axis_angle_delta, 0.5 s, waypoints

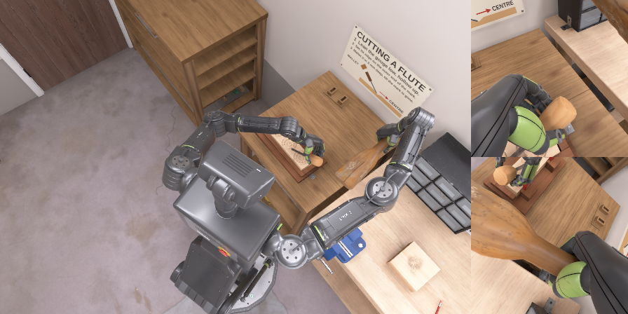R 605 -313 1097, -15 -38 -91, 25 88 -41, 0, tips 13 51 119, 21 43 122, 3 47 122, -13 47 122, -27 48 108. L 475 -101 980, -29 -36 -89, -89 44 11, 32, tips 17 -22 125, 20 -70 125, 3 -67 125, -13 -63 121, -27 -65 109. Base. Camera -173 -203 2278, 33 26 -91, 59 -81 -2

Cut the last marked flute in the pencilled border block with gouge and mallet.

right position: -0.2 0.0 0.1; rotation: 0.58 0.80 0.12 1.1; gripper: 0.0; thumb: 1.0 3.1 -2.0; index: -0.3 -2.8 -2.0; middle: 0.3 -0.9 -0.5; little: 0.1 -0.1 0.0
left position: 0.0 -0.3 0.2; rotation: -0.46 -0.77 -0.44 0.3; gripper: 1.8; thumb: 0.1 -3.7 -1.4; index: 0.0 2.3 -0.8; middle: 0.1 1.1 -0.4; ring: 0.1 0.3 -0.1; little: 0.0 0.0 0.0
base: 0.0 0.0 0.0
